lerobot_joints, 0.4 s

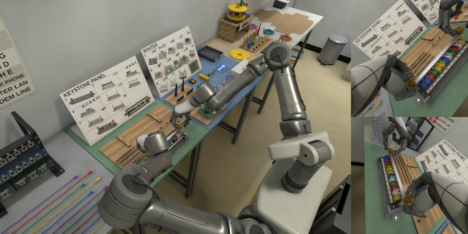R joints 124 64 -130 124 77 -18 46, 608 -134 91, -1 0 -100, 70 71 -1, 28, tips 15 29 134, 26 73 135, 6 73 135, -11 43 71. L joints 119 60 -121 128 56 -43 93, 609 106 91, 0 0 -100, -96 28 0, 29, tips 15 -29 134, 26 -73 135, 7 -73 135, -11 -43 71. Torso joints 585. Base. Camera 122 562 995, 43 -57 -71, -77 -64 5
{"right_j1.pos": 124.2, "right_j2.pos": 63.5, "right_j3.pos": -129.9, "right_j4.pos": 123.9, "right_j5.pos": 77.5, "right_j6.pos": -18.3, "right_j7.pos": 46.1, "right_grip.pos": 27, "right_thumb_x.pos": 14.9, "right_thumb_y.pos": 28.5, "right_thumb_z.pos": 134.1, "right_index_x.pos": 25.6, "right_index_y.pos": 72.7, "right_index_z.pos": 135.2, "right_middle_x.pos": 6.3, "right_middle_y.pos": 72.7, "right_middle_z.pos": 135.3, "right_ring_x.pos": -10.8, "right_ring_y.pos": 43.3, "right_ring_z.pos": 71.5, "left_j1.pos": 119.3, "left_j2.pos": 60.2, "left_j3.pos": -121.4, "left_j4.pos": 128.2, "left_j5.pos": 55.8, "left_j6.pos": -42.8, "left_j7.pos": 93.4, "left_grip.pos": 27, "left_thumb_x.pos": 15.0, "left_thumb_y.pos": -28.6, "left_thumb_z.pos": 133.9, "left_index_x.pos": 25.6, "left_index_y.pos": -73.2, "left_index_z.pos": 135.0, "left_middle_x.pos": 7.0, "left_middle_y.pos": -73.4, "left_middle_z.pos": 135.2, "left_ring_x.pos": -10.8, "left_ring_y.pos": -43.2, "left_ring_z.pos": 71.0, "t1.pos": 585.3, "forward.pos": 0.0, "left.pos": 0.0, "turn_left.pos": 0.0}

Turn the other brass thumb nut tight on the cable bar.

{"right_j1.pos": 109.9, "right_j2.pos": 66.4, "right_j3.pos": -105.1, "right_j4.pos": 113.9, "right_j5.pos": 120.3, "right_j6.pos": -33.8, "right_j7.pos": -16.9, "right_grip.pos": 27, "right_thumb_x.pos": 15.3, "right_thumb_y.pos": 28.6, "right_thumb_z.pos": 134.1, "right_index_x.pos": 25.6, "right_index_y.pos": 72.8, "right_index_z.pos": 135.2, "right_middle_x.pos": 6.3, "right_middle_y.pos": 72.6, "right_middle_z.pos": 135.4, "right_ring_x.pos": -10.8, "right_ring_y.pos": 43.0, "right_ring_z.pos": 70.7, "left_j1.pos": 119.9, "left_j2.pos": 57.6, "left_j3.pos": -120.3, "left_j4.pos": 128.9, "left_j5.pos": 57.4, "left_j6.pos": -51.4, "left_j7.pos": 105.0, "left_grip.pos": 28, "left_thumb_x.pos": 15.5, "left_thumb_y.pos": -28.8, "left_thumb_z.pos": 133.9, "left_index_x.pos": 25.6, "left_index_y.pos": -73.3, "left_index_z.pos": 134.9, "left_middle_x.pos": 7.0, "left_middle_y.pos": -73.5, "left_middle_z.pos": 135.1, "left_ring_x.pos": -10.7, "left_ring_y.pos": -43.1, "left_ring_z.pos": 71.0, "t1.pos": 584.8, "forward.pos": 0.1, "left.pos": 0.0, "turn_left.pos": 0.0}
